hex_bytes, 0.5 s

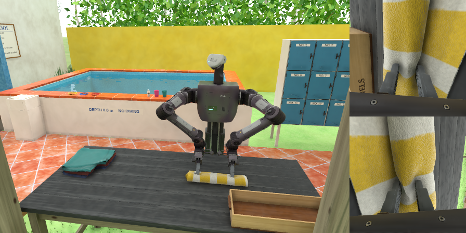R 146 866 1320, -11 68 -72, -11 -73 -67, 24. L 363 864 1284, -12 68 -72, 11 73 67, 29. Base. Camera 898, 0 34 94, 100 1 0

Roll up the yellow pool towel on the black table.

8057436CC8B7802800BEF8128B86C574C8017FFB3F800800800
